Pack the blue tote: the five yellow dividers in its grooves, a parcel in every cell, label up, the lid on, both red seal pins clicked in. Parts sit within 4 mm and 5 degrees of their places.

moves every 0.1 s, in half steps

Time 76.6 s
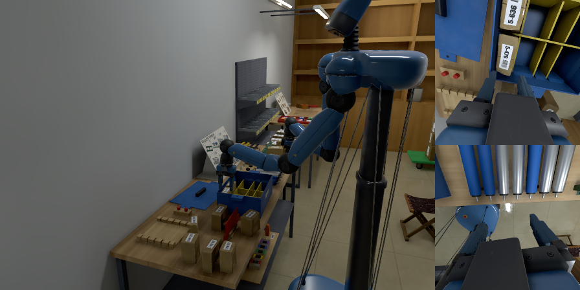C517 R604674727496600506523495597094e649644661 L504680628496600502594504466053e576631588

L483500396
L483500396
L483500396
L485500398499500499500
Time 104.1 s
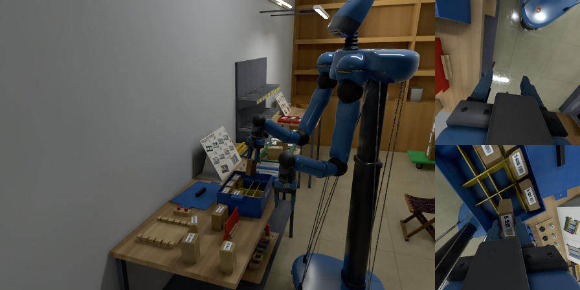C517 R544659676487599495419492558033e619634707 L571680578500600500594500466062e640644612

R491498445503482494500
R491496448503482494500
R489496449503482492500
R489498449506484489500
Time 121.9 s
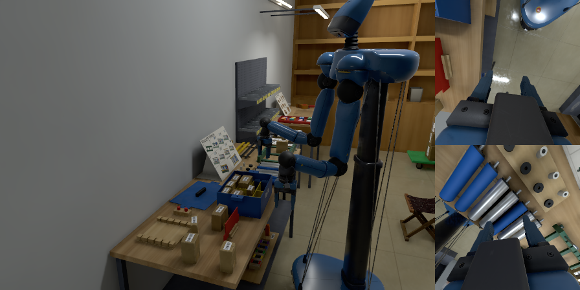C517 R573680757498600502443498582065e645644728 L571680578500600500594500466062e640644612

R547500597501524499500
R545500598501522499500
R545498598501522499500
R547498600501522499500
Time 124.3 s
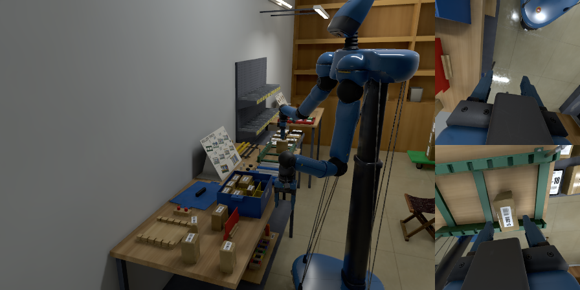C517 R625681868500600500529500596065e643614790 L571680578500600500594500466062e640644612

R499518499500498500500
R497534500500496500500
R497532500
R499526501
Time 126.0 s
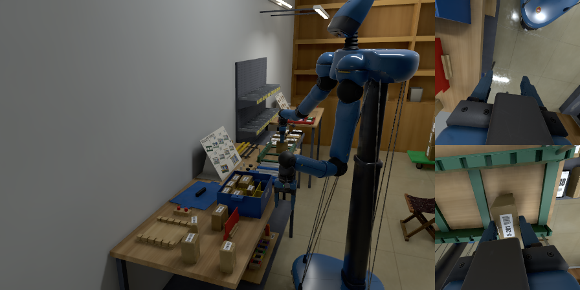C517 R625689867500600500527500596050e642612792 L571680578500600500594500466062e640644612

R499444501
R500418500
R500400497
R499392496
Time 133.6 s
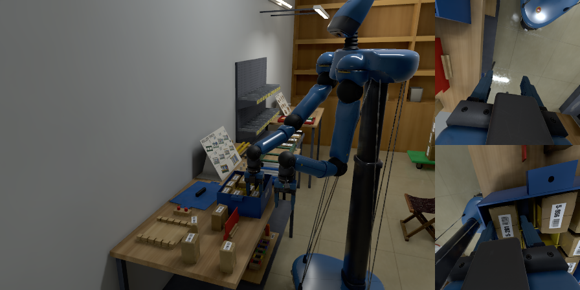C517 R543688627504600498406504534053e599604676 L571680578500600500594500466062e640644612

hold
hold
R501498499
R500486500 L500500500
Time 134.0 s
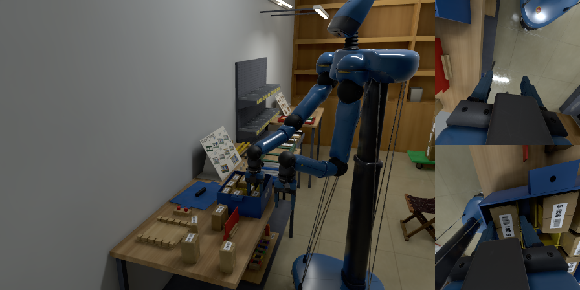C517 R543688626504600499406504534053e599604675 L571680578500600500594500466062e640644612

R499470501 L497500503499500501503
R500462503 L483500520499496501500
R503464506 L463498539500490500500
R511478528 L443498556501486499500
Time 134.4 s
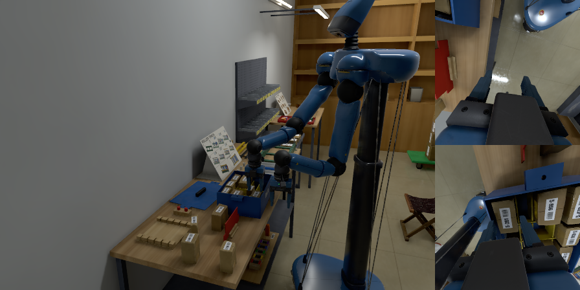C517 R543680628504600498406504534053e602609678 L565680584500600499596500471065e638644612

R522494557 L430500568500484500500
R533502580 L425500575500484500500
R540502593 L425498575500484500500
R542500598501500501500 L427498574501482501500
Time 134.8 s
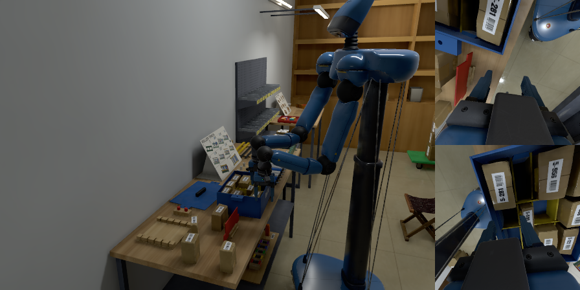C517 R550680645504600498406504534053e612625691 L548680600500600499599499483065e626642612

R545500598 L427498574501482501500
R544502597 L427498574501482501500
R541502597 L425498572501482501500
R541502597 L425500572500484500500
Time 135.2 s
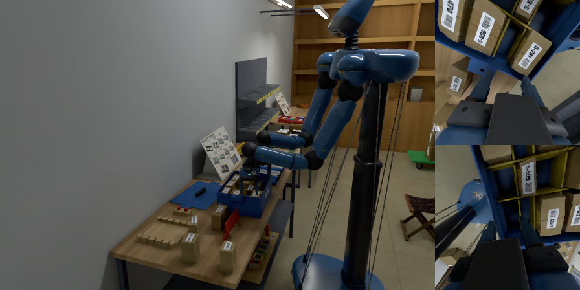C517 R560680667503600498406503534053e625636705 L531680616500600499600500497065e612637616

R541502597 L427500571500484500500
R542502598 L443502556501486501500
R544500597501500501500 L461502538501490501500
R545500595501500504500 L481502518
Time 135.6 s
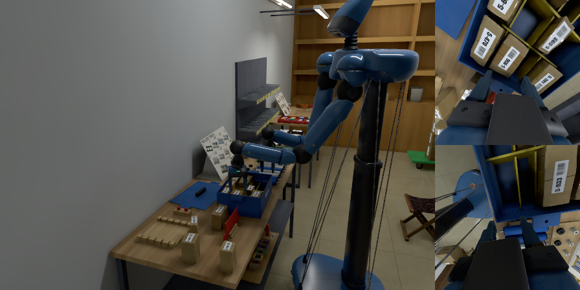C517 R569680689502600498406502534053e638642716 L520681628501600499600499507065e599630620

R547500597501500504500
R545500595501500504500
R542500595 L501498499
R542500595
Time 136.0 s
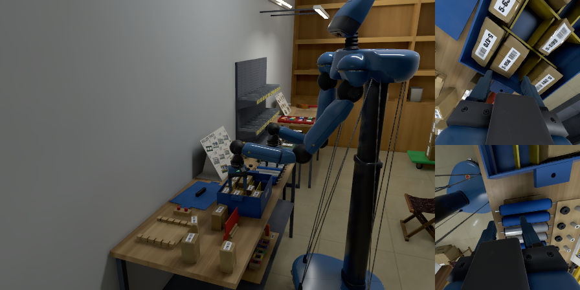C517 R577680708499600498406500534053e653644723 L520681628500600500600500507065e599630620

R541502597503500500500
R540502595
R540500595
R540500595
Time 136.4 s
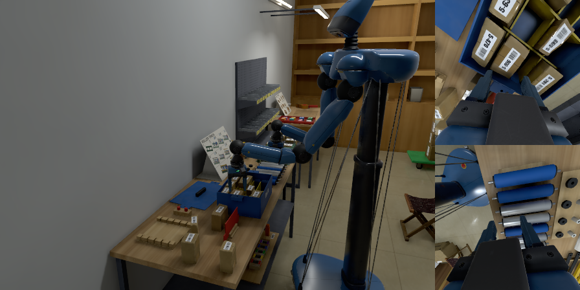C517 R588680732499600499406499534053e663644723 L520681628500600500600500506065e599630620

R540500595504500499500
R538500597 L500500500
R539502598
R539502598
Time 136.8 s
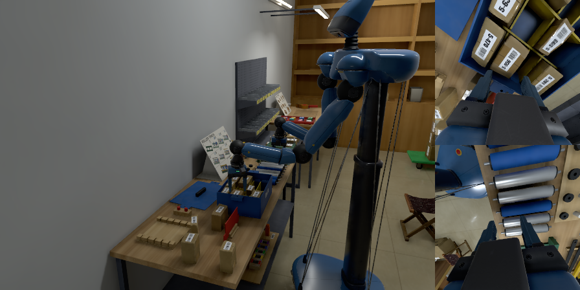C517 R596680753499600500406499534053e666644720 L520681628500600500600500506065e599630620

R539500598
R540500595
R538500591
R529500573
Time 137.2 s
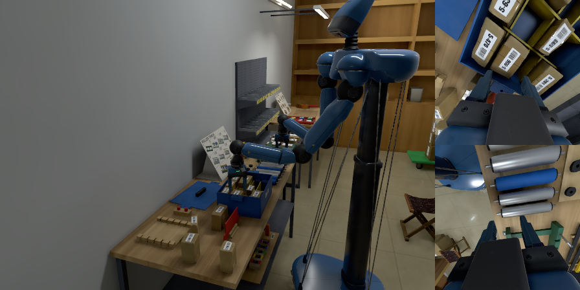C517 R605680773499600500406499534053e661644720 L520681628500600500600500506065e599630620

R519500548
R508500526
hold
hold
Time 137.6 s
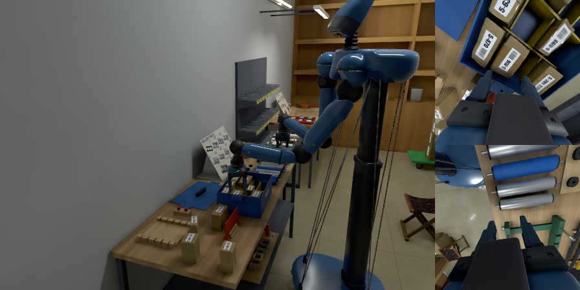C517 R606680778499600500406499534053e659645722 L520681628500600500600500506065e599630620

R500500500
hold
B500503498
B499510494
B498517489
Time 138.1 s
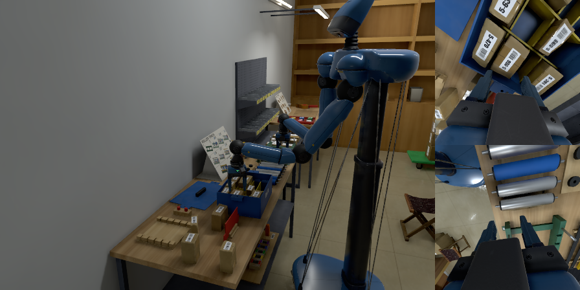C517 R607680777499600500406499535053e660645720 L519681628500600499600500506065e598630619

B498524485
B497530482
B497536479
B496540475
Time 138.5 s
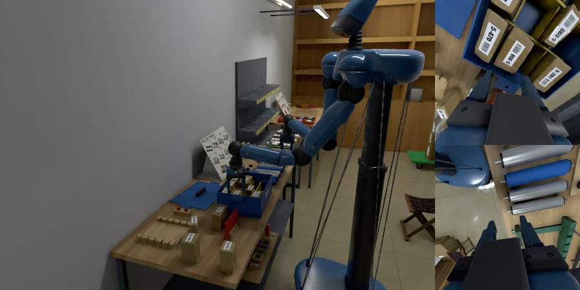C517 R613680769499600500408499539053e662645708 L518681624500600500600500501065e596630611

B496545472
B496548470
B497552468
B496554467
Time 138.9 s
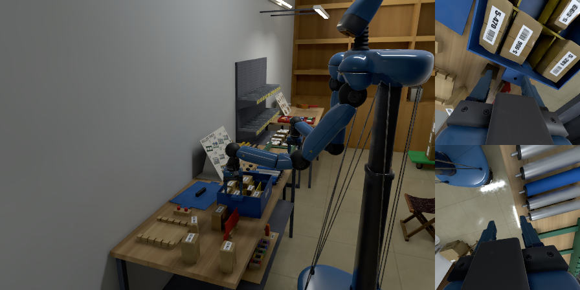C517 R623680751499600500412499548053e666645687 L513681616500600500600500491065e590630596

B496556466
B496556465
B496556465
B496555466
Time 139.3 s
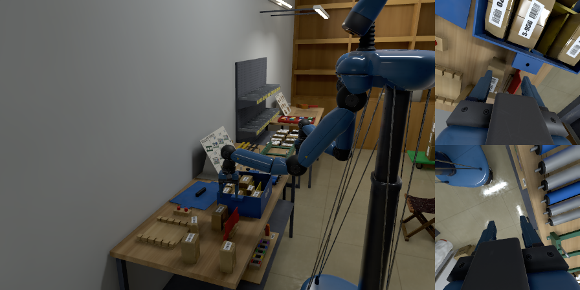C517 R631680730499600501418499557053e667645662 L507681608500600500598500480065e582630580

B496554467
B496551468
B496548470
B497543473
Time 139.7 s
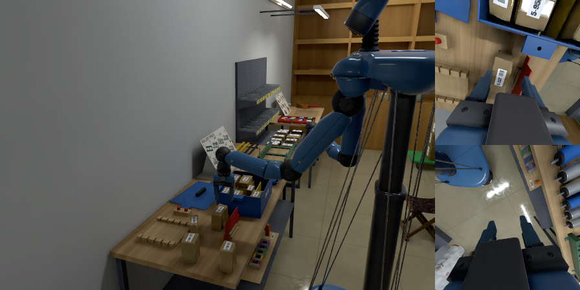C517 R636680711500600501424499565053e665645640 L501681601500600500596500470065e573630567

B497539476
B497533480
R501502504500500500500 B497527483
B498521487
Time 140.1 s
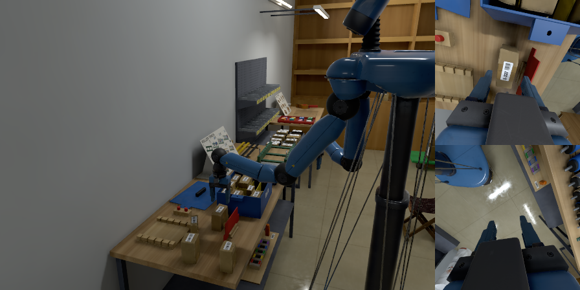C517 R639680697500600501429499570053e663645625 L497681597500600500593500464065e566630558

B498515491
B499508495
hold
hold
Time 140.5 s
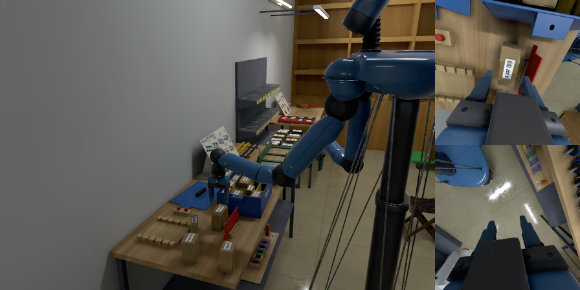C517 R639680694500600501430499571053e663645621 L496681596500600500593500462065e564630556

hold
hold
hold
hold
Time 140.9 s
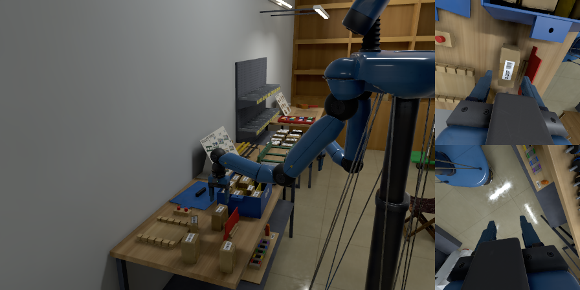C517 R640680695500600501430499571053e663645621 L496681597500600500593500462065e564630556

hold
L501514499
L503528500500498500500
L503536500500496500500
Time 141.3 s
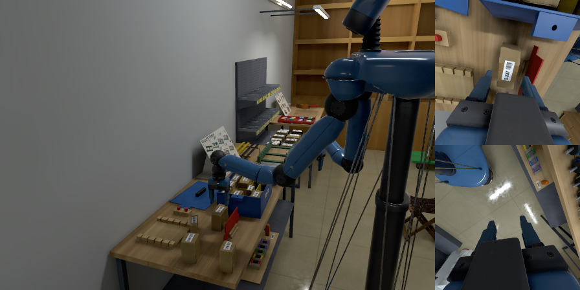C517 R639680694500600501430499571053e663645621 L496684596500600500593500463065e565630556

L503536500
L501534499500498500500
L499528499
L499516499
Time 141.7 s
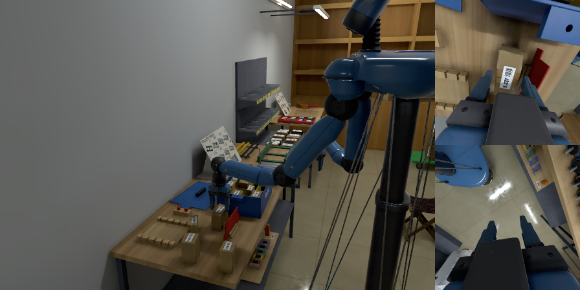C517 R640680694500600501430499571053e663645621 L496691596500600500594500465065e565630556

hold
hold
L501498501500500500482
hold
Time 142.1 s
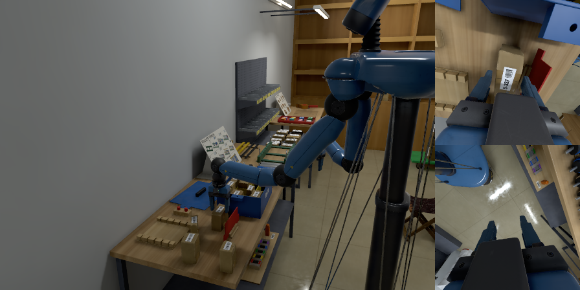C517 R640680694500600501430499571053e663645621 L496692596500600500594500465065e565630555

hold
hold
hold
hold
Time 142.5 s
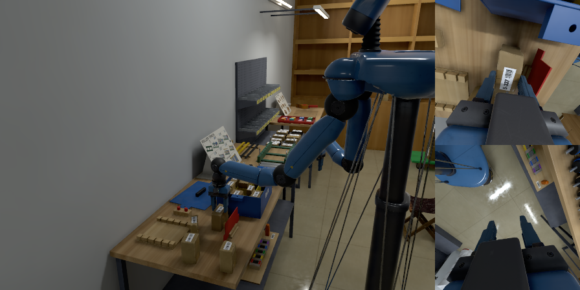C517 R640680694500600501430499571053e663645621 L496692596500600500594500465050e565630555

L500496500
L500474500
L500448500
L500420500
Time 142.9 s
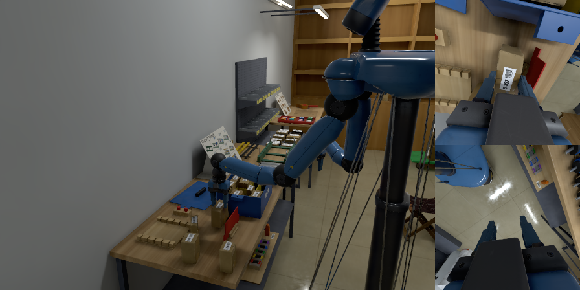C517 R639680694500600501430499571053e663645621 L496685596500600500594500465050e565630555

L501402499
L503396497503500503500
L507402499506500509500
L524426507508500514500
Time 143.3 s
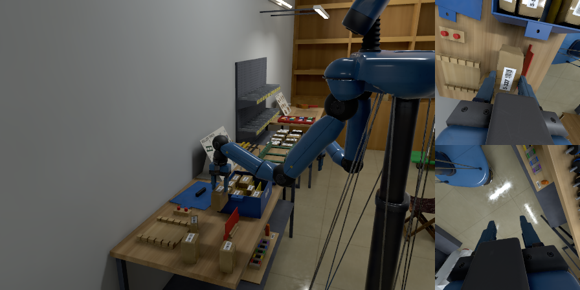C517 R639680694500600501430499571053e663645621 L498663597495600503593506465050e564630556

L542452523511500517500
L556476546510500510500
L564492566506500503500
L565500576504500499500
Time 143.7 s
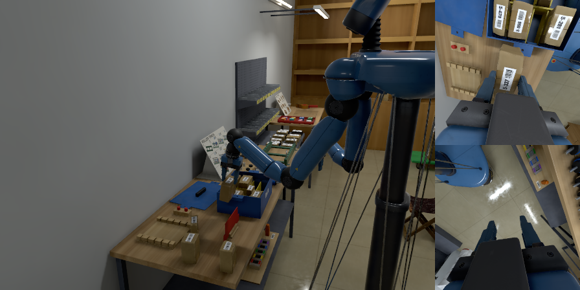C517 R640680694500600501430499571053e663645621 L511658608488599509593514466050e573634557

L564500577
L565500576503500497500
L565498576501500496500
L564498577500500494500
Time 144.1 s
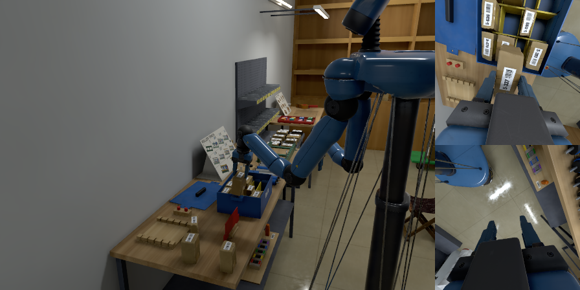C517 R639680694500600501430499571053e663645621 L525659625491599510593512466050e577633563

L564498577499500493500
L562498579496500493500
L561496583493500493500
L561498586489500491500
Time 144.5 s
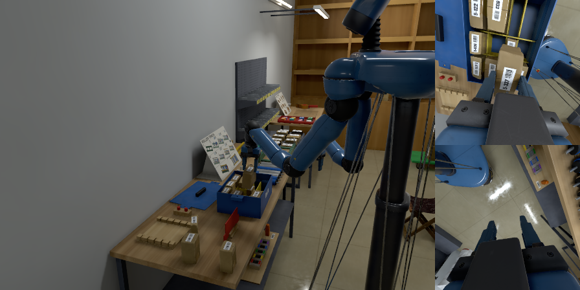C517 R640680694500600501430499571053e663645621 L539658644496600505594505466050e579628574

L562498587487500490500
L564498583492500494500
L564496577
L564496572
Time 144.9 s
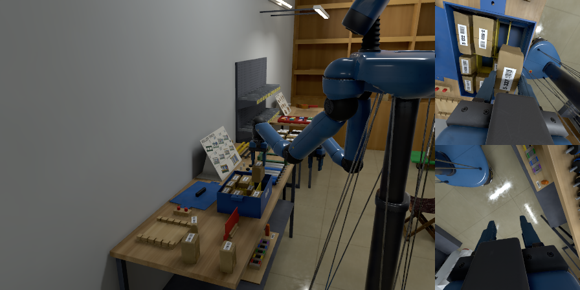C517 R639680694500600501430499571053e663645621 L553659662500600499594500466050e581618589

L558498563
L539506543
L521512524
L507508510
